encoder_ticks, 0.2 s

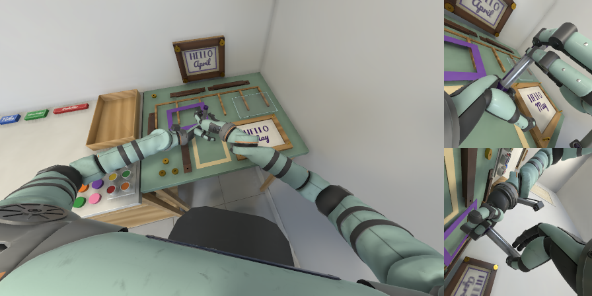R joints 42 15 -54 97 3 -18 -24, 489 151 159, 89 39 -24, -31 90 31, 21, tips 13 23 104, 18 55 105, 3 58 105. L joints 24 54 -45 102 123 -14 30, 466 118 77, -3 -99 -15, -96 -1 28, 14, tips 13 -5 105, 19 -33 47, 4 -31 45. Torso joints 261. Base. Head 10 53. Camera 119 15 571, 50 11 -86, 18 -98 -2
2526,2216,1434,3151,2082,1839,1775,21,13,23,104,18,55,105,3,58,105,2325,2659,1540,3205,3448,1885,2388,14,13,-5,105,19,-33,47,4,-31,45,261,0,0,2048,2165,2656

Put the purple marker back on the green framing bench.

2530,2210,1434,3137,2080,1847,1774,10,13,23,105,18,56,105,3,58,106,2325,2660,1540,3205,3448,1885,2388,18,13,-5,105,19,-37,46,4,-34,43,261,0,0,2048,2165,2655
